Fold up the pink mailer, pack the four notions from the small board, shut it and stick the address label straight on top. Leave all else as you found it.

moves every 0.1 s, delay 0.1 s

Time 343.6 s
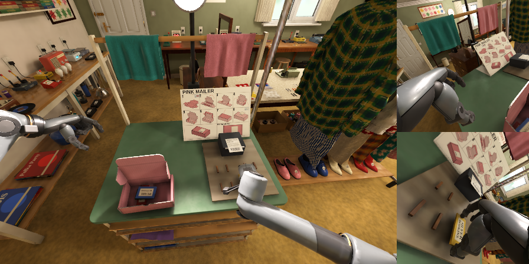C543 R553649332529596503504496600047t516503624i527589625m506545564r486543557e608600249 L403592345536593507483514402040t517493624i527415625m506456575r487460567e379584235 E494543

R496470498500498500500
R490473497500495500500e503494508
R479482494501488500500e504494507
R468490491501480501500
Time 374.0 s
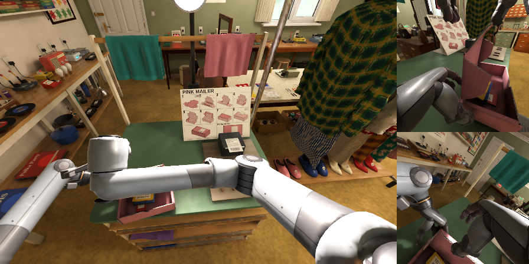C543 R432605325489599504461492592059t517508623i527584625m506584625r484585621e535587304 L421646322547582468444500417040t517493624i527415625m506456575r487460567e389600231 E494543

R499498503
R499500503t500501501
R500501502
R500503501
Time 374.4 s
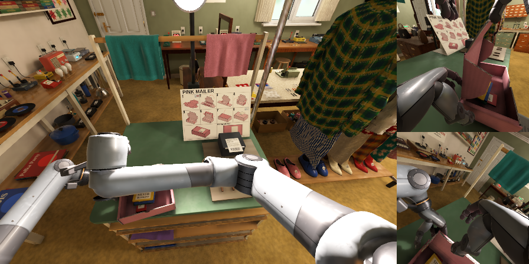C543 R432604326489599504461492592059t517509624i527584625m506584625r484585621e535586304 L421646322547582468444500417040t517493624i527415625m506456575r487460567e389600231 E494543

R500505500t500501500
R500505500
R500504500
hold
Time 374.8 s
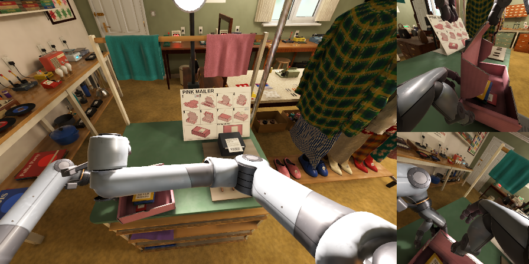C543 R432605326489599504461492592058t517509624i527584625m506584625r484585621e535586304 L421646322547582468444500417040t517493624i527415625m506456575r487460567e389600231 E494543

hold
Rt500501500 Li500500501
R500500500t500501499
R500495499
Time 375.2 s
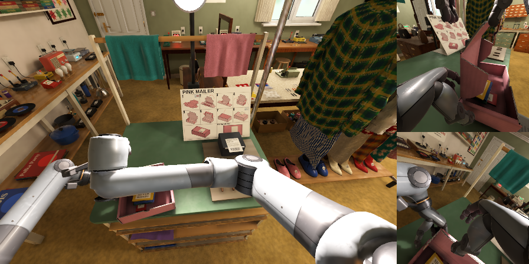C543 R432606326489599504461492592058t517509624i527584625m506584625r484585621e535587304 L421646322547582468444500417040t517493624i527415625m506456575r487460567e389600231 E494543

R501492498t500500499
R501492497t500499500
R501494497
hold
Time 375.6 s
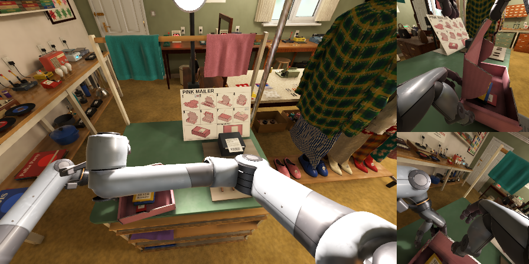C543 R432603325489599504461492592058t517510623i527584625m506584625r484585621e535586304 L421646322547582468444500417040t517493624i527415626m506456575r487460567e389600231 E494543

hold
hold
R500499502
R500499505
R500499507
